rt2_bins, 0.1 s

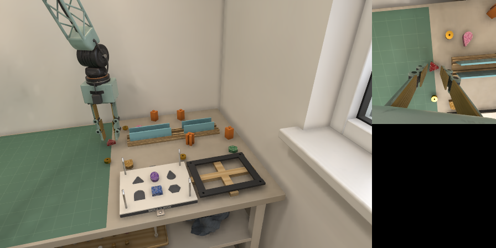R 733 289 851, 0 0 -100, 66 -75 0, 46. Base. Camera 263 -578 1404, 65 58 -48, 66 -75 -3

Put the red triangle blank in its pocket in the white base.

0 128 128 124 128 128 128 188 128 128 128
